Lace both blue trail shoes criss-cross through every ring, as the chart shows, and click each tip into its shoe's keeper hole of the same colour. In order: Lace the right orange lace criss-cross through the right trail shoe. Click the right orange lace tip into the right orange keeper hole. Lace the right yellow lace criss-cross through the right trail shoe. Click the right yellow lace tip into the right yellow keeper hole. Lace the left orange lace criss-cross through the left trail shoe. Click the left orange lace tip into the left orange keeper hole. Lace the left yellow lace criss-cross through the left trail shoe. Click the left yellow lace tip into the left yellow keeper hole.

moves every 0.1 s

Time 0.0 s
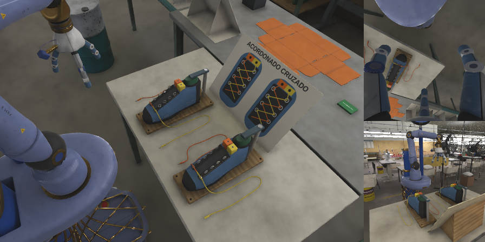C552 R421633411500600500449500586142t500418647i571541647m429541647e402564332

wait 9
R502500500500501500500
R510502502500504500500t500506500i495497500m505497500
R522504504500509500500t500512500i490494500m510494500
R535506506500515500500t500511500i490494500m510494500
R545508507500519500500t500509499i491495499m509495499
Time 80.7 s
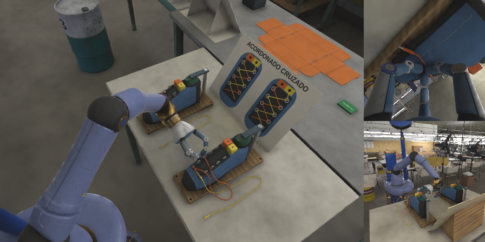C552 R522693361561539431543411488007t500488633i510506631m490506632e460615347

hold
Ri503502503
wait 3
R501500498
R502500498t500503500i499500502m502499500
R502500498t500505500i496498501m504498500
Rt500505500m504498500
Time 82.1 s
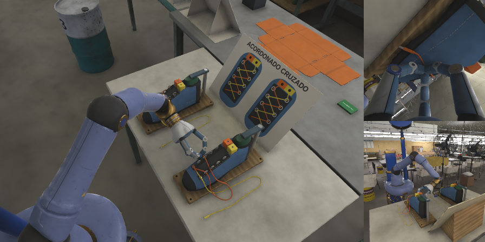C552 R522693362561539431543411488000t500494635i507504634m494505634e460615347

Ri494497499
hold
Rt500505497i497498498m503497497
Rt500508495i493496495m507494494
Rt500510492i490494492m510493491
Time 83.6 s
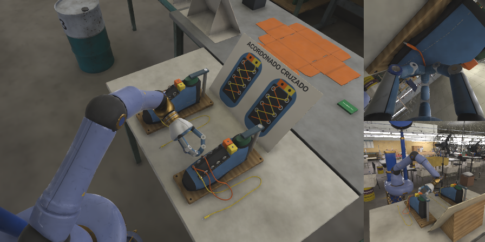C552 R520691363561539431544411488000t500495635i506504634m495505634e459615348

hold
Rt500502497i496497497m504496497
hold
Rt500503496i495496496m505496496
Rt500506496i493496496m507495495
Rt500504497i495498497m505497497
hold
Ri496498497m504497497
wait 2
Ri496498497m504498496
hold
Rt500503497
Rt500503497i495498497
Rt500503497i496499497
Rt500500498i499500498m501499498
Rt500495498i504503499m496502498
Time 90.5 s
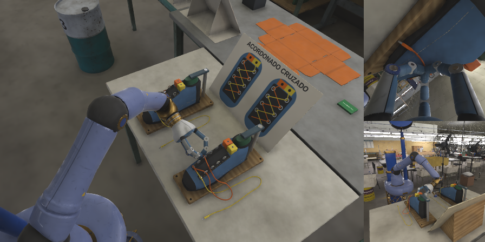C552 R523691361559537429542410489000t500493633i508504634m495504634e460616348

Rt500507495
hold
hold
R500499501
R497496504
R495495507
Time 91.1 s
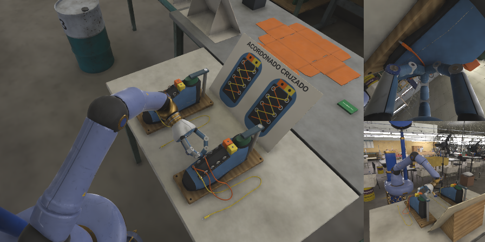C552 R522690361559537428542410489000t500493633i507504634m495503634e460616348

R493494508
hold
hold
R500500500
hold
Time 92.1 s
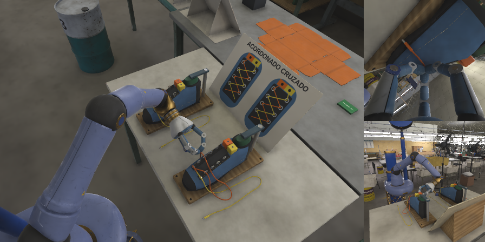C552 R520689363559537429542410489000t500493633i507504634m495503634e459616348

hold
hold
hold
R497496505
R494492509
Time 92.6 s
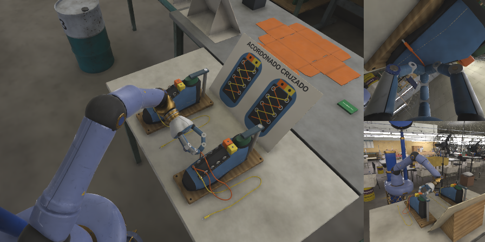C552 R520688364559537429542410489000t500493633i507504634m495503634e458616349

R491485511
R490478511
R489469511499498503500
R490462510499496507500
R492460506498490514500
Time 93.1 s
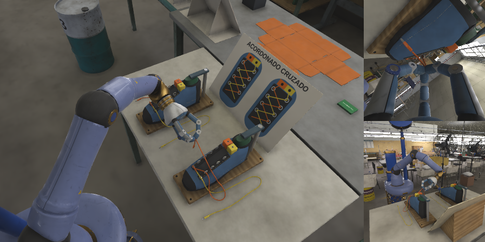C552 R515675370560539430547412491000t500493633i507504634m495503634e454610347

R494461502497483521500
R496463499497477525500
R497464498497474526500
R497465497496472524500
R497465497496470522500
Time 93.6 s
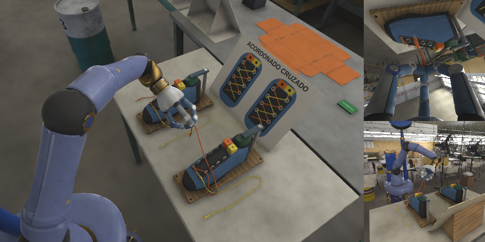C552 R513657371563562453576439522000t500493633i507504634m495503634e449591327

R497465497496468519500
R497466497496467517500
R497466497496465514500
R497465497496464511500
R497465496496463507500
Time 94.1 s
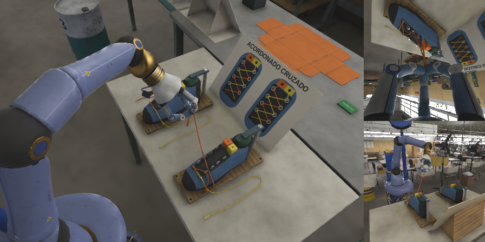C552 R511639370563577487561462570000t500493633i507504634m494503634e439579305

R498468497496464505500
R499473497497470503500
R499480498498478501500
R499489499499488500500
R500496500500495500500
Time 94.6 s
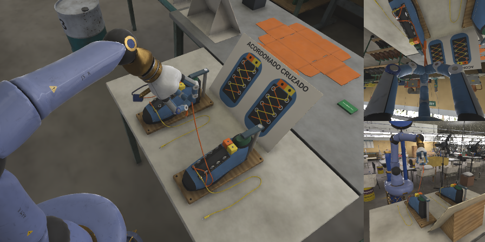C552 R510627370560579512524468592000t500493633i507504634m494503634e429576294

hold
R500500500
hold
hold
hold
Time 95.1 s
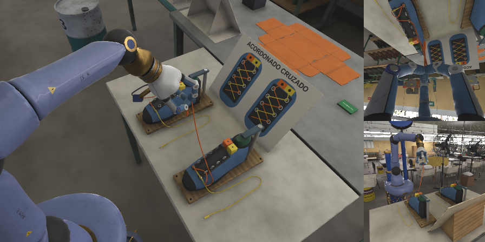C552 R510627370560579513523468592000t500493633i507504634m494503634e429576293

hold
hold
hold
hold
R497511501498499503500
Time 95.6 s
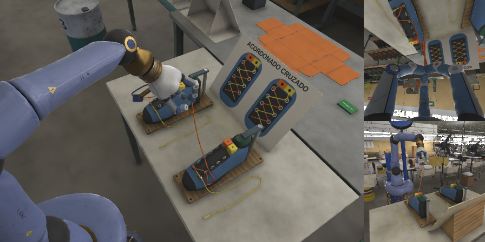C552 R510627370559580513523468592000t500493633i507504634m494503634e429576293

R494524502496497507500
R490539503494495511500
R487549504493493513500
R485555505493492515500
R484557505493491517500
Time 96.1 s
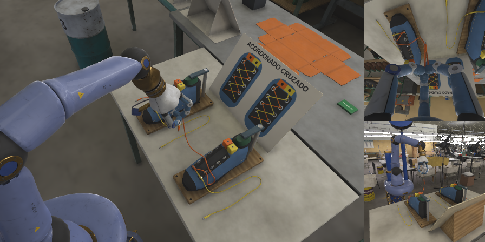C552 R503651372540591508518483597000t500493633i507504634m494503634e435577298

R484557504493491517500
R484558505494491517500e532511516
R485558505494491517500
R486558505495491517500
R491553506496492515500
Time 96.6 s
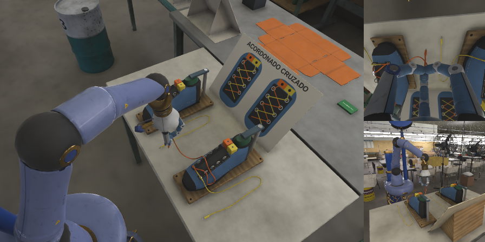C552 R494681374510599501505498600000t500493633i507504634m494503634e452583307

R498548508498494512500
R510539511499496508500
R519531514
R525526515
R527524515
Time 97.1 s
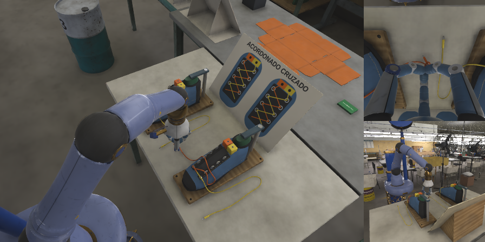C552 R502700381500600499500501600000t500493633i507504634m494502634e468596317

R526522515
R525520514
R524519514
R524518513
R521514512
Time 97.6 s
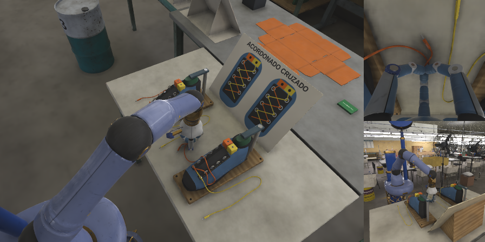C552 R514710388500600500500500600000t500493633i507504634m494502634e477609325

R517509509
R509504505
hold
R500499500
hold
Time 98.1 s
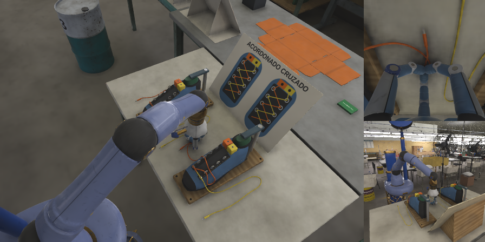C552 R518712390500600500500500600000t500493633i507504634m494502634e479613328

hold
hold
hold
hold
Rt500502497i495497495m504498495
Rt500496499i502501497m497502498
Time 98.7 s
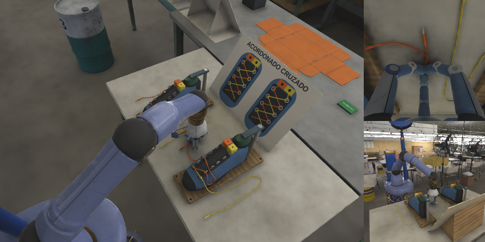C552 R518712390500600500500500600000t500493633i507504634m494503633e479613328

Rt500492500i506503498m493505499
Rt500492501i507503500m493505500
hold
Rt500498500
hold
R500498500
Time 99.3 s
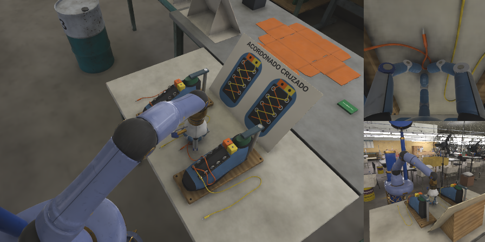C552 R518712390500600500500500600015t500485633i513508633m486508633e479613328

R500493500
R499488500500502500500
R498486498500509500500
R496487495500516500500
R494487492500523500500
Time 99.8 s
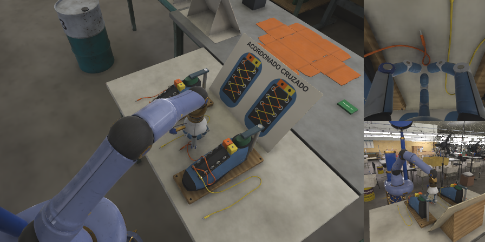C552 R517707389500600500512500599015t500485633i514508633m486508633e477610326

R492487492500526500500
R494490493500523500500
R496493495500517501500
R498496497500509501500
hold
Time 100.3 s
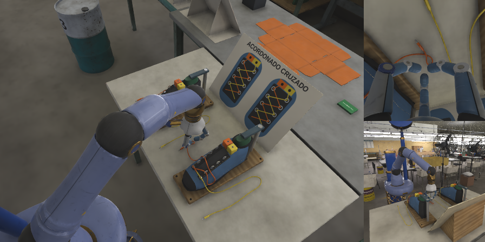C552 R514702386500600500545500589015t500485633i514508633m486508633e473604325

hold
R499501500
R495506499500496500500
R491512497500492500500
R489516496499490500500
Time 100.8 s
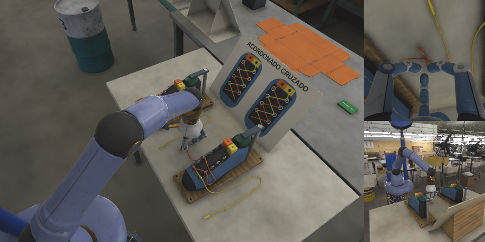C552 R512705385500600500539500592015t500485633i514508633m486508633e473604325

R488518496500489500500
R489517497500491500500
R492514497500495500500
R496508499
hold
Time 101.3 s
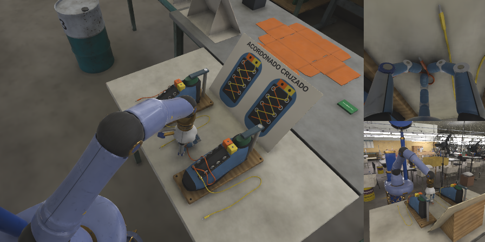C552 R508712384500600500529500596015t500485633i514508633m486508633e473605325

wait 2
R500501500
R500503500
R500504500
R500500500
Rm500500501
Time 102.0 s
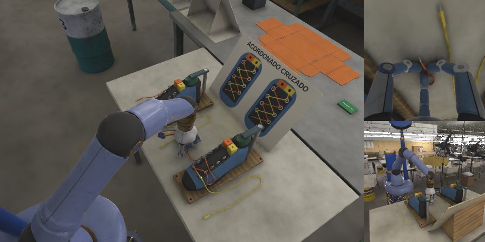C552 R508713384500600500529500596015t500485633i514508633m487508632e473605326

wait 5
R499500500
R498500501
Rm500501501
hold
hold
hold
Rt500503500i497499500m502499501
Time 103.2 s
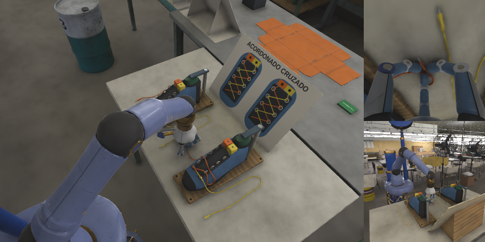C552 R507713384500600500529500596015t500484633i514508633m487508633e473605326

Rt500505500i495498500m504498500
R499501499t500505500i495497500m504497500
R499501499t500505500i495497500m504497500
Rt500505500i499499500m504498501
Rt500500499i500500499m504498500
